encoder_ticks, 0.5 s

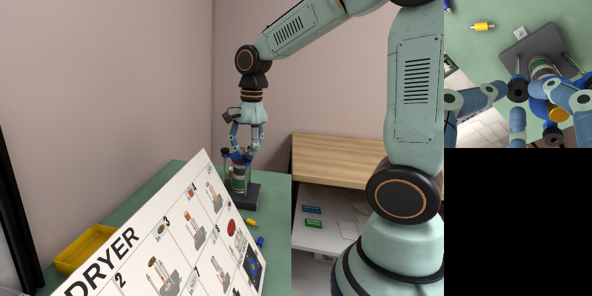R joints 25 -6 118 5 60 34, 308 -143 184, 0 0 -100, 48 -88 0, 25, tips 0 -20 146, 18 10 147, -18 10 147. Torso joints 223. Base. Camera 203 543 448, 24 -91 -35, -96 -27 3
2336,1976,3389,2101,2726,2433,25,0,-20,146,18,10,147,-18,10,147,223,0,0,2048

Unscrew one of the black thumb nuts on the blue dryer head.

2337,1975,3391,2103,2724,3205,20,0,-19,146,16,9,147,-16,9,147,223,0,0,2048
